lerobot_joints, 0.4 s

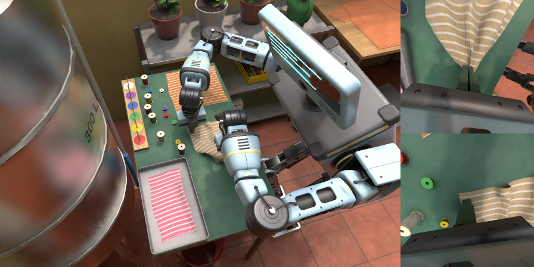R joints 127 45 -95 110 -89 87 -26, 496 -207 13, -1 -1 -100, -100 0 1, 0. L joints 127 10 -86 108 95 -93 9, 395 -29 65, -1 0 -100, -100 0 1, 2. Torso joints 297. Base. Camera 647 459 983, -15 -54 -82, -96 27 0
{"right_j1.pos": 126.7, "right_j2.pos": 45.4, "right_j3.pos": -95.3, "right_j4.pos": 109.6, "right_j5.pos": -89.2, "right_j6.pos": 86.7, "right_j7.pos": -25.8, "right_grip.pos": 0, "left_j1.pos": 126.9, "left_j2.pos": 9.7, "left_j3.pos": -85.7, "left_j4.pos": 108.2, "left_j5.pos": 94.6, "left_j6.pos": -93.5, "left_j7.pos": 8.8, "left_grip.pos": 2, "t1.pos": 297.4, "forward.pos": 0.0, "left.pos": 0.0, "turn_left.pos": 0.0}

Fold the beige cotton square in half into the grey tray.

{"right_j1.pos": 126.3, "right_j2.pos": 43.6, "right_j3.pos": -95.1, "right_j4.pos": 105.9, "right_j5.pos": -89.4, "right_j6.pos": 86.5, "right_j7.pos": -27.6, "right_grip.pos": 0, "left_j1.pos": 126.9, "left_j2.pos": 9.7, "left_j3.pos": -85.7, "left_j4.pos": 108.1, "left_j5.pos": 94.6, "left_j6.pos": -93.5, "left_j7.pos": 8.6, "left_grip.pos": 0, "t1.pos": 297.4, "forward.pos": -0.1, "left.pos": 0.1, "turn_left.pos": 0.0}
